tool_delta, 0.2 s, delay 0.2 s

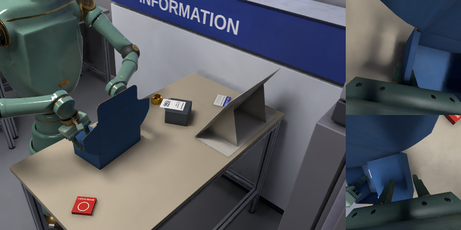R -317 859 991, 27 96 8, -58 23 -78, 49. L -169 941 1175, 24 95 -19, -61 0 -80, 9. Base. Camera 961, 2 58 81, 100 -3 0

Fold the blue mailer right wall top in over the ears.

R499505561478513494487 L496501509499500500499 B500500500
